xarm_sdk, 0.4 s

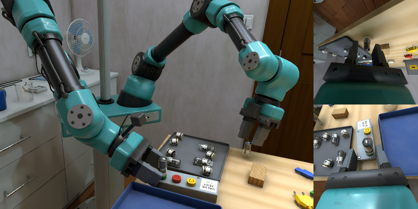R 745 -88 923, 64 65 -41, 72 -70 0, 49. L 737 206 946, 4 -35 -94, 100 4 3, 38. Camera 1161 -317 1253, -84 43 -34, 45 89 4
right.set_servo_cartesian([745.5, -88.0, 923.2, 179.4, -65.8, 46.2])
right.set_gripper_position(445)
left.set_servo_cartesian([737.1, 205.9, 946.4, 178.1, 20.6, 91.5])
left.set_gripper_position(340)

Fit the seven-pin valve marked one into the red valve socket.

right.set_servo_cartesian([745.4, -88.2, 923.2, 179.4, -65.8, 46.2])
right.set_gripper_position(355)
left.set_servo_cartesian([739.1, 203.9, 947.4, 178.9, -4.1, 82.7])
